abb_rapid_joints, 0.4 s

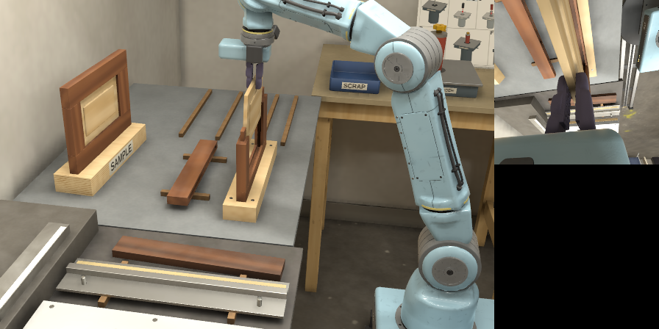R joints 4 13 -21 70 -139 -117 105, 480 -163 1069, 2 -6 -100, -100 1 -2, 7. Torso joints 281. Base. Camera 300 1090 1503, 14 -88 -44, -99 -16 2
MoveAbsJ [4.3,13.3,-21.2,69.8,-138.7,-117.0,104.9], vmax, fine, tool0;
g_MoveTo 7.1;
Set_torso [280.9];
Set_base [0.0,0.0,0.0];

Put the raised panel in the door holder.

MoveAbsJ [2.9,11.8,-21.6,83.3,-147.4,-99.9,96.9], vmax, fine, tool0;
g_MoveTo 0.0;
Set_base [0.0,-0.2,0.0];
